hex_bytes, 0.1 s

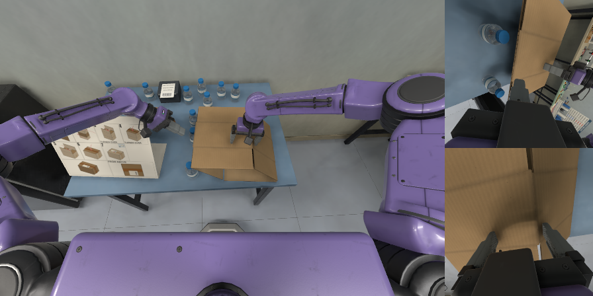R 92 604 382, -10 100 0, 99 10 -3, 94. L -163 547 390, 68 73 -2, 73 -68 -3, 0. Base. Head 0 60. Camera 756, 0 87 50, 100 0 0

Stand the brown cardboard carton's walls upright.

800800800800800800000800800800800800800FF1800800800800800
